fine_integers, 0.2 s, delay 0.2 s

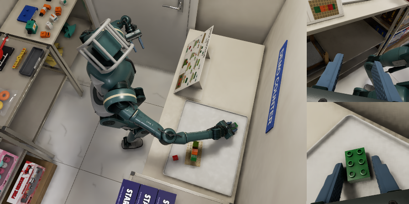R 696 -390 23, 72 26 -64, 34 -94 1, 44. L 220 249 144, 23 -85 -47, -97 -26 0, 46. Base. Camera 170 -853 1741, 4 40 -92, 98 -20 -5
69638,-38963,2280,-26848,-4787,-12502,4426,22021,24900,14366,17921,-13745,10861,4613,0,0,0

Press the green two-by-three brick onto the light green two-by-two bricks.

69647,-38972,2291,-26872,-4773,-12427,0,22025,24900,14363,17921,-13743,10860,4613,8,10,1
